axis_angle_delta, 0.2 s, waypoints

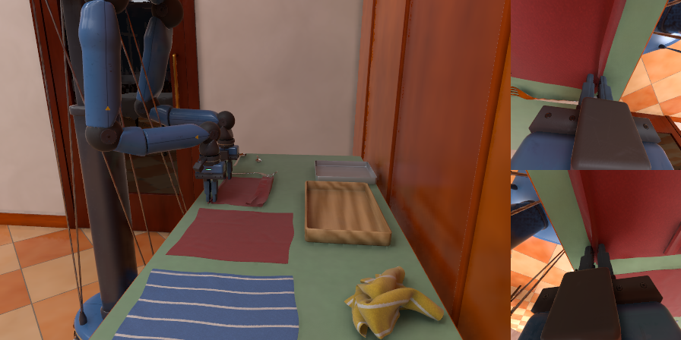R 280 -34 13, 0 0 -100, 100 1 0, 12. L 280 209 13, 0 0 -100, -100 -1 0, 11. Base. Camera 597 -1183 468, -14 95 -29, 99 14 -1

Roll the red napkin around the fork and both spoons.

right position: 0.4 0.0 -0.2; rotation: -0.60 -0.46 -0.66 0.1; gripper: 0.8
left position: 0.3 0.0 -0.2; gripper: 0.8
base: 0.0 0.0 0.0
